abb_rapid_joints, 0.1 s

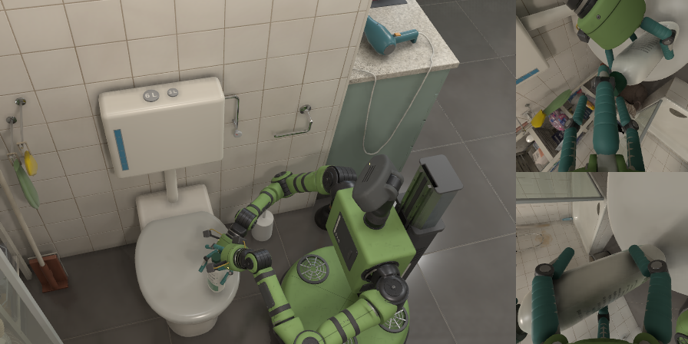R joints 23 36 -31 117 -139 53 66, 550 -89 120, 68 54 -50, -3 -66 -75, 88. L joints 85 22 -75 103 -114 63 124, 534 -94 257, 44 -57 -69, -47 51 -72, 58. Torso joints 353. Camera 729 710 1846, -21 -55 -80, -96 27 7
T_ROB_R: MoveAbsJ [22.6,36.3,-30.6,117.4,-139.2,53.0,65.8], vmax, fine, tool0;
T_ROB_R: g_MoveTo 87.7;
T_ROB_L: MoveAbsJ [85.0,21.7,-75.2,102.9,-114.1,62.9,124.2], vmax, fine, tool0;
T_ROB_L: g_MoveTo 57.7;
Set_torso [353.4];

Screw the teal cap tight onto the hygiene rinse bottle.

T_ROB_R: MoveAbsJ [22.6,36.4,-30.5,117.5,-139.0,53.1,65.9], vmax, fine, tool0;
T_ROB_R: g_MoveTo 66.9;
T_ROB_L: MoveAbsJ [91.6,12.1,-74.4,87.8,-100.7,78.4,131.7], vmax, fine, tool0;
